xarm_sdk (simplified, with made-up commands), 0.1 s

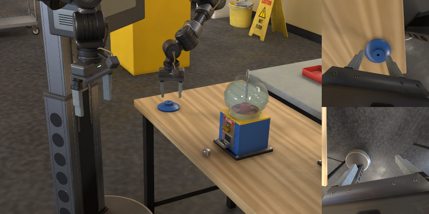R 384 -488 388, 0 0 -100, 0 -100 0, 110. L 166 325 70, 0 1 -100, -90 -43 0, 64. Camera 1130 -1421 909, -46 79 -41, 86 50 0
right.set_servo_cartesian([383.6, -487.7, 387.9, -180.0, 0.0, 0.0])
right.set_gripper_position(850)
left.set_servo_cartesian([166.4, 325.4, 69.5, 179.9, 0.3, -64.4])
left.set_gripper_position(493)

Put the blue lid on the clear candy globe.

right.set_servo_cartesian([384.1, -488.4, 387.3, -180.0, 0.0, 0.0])
left.set_servo_cartesian([150.3, 331.2, 58.4, 179.9, 0.0, -64.3])
